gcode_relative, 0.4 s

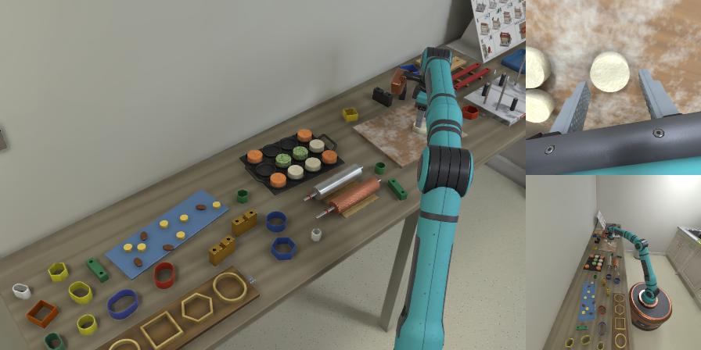R 328 -858 65, 0 1 -100, 0 100 1, 57. Camera 79 742 1181, 35 -65 -67, -88 -48 0

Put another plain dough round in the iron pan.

G91 G1 X-0.1 Y0.3 Z0.3
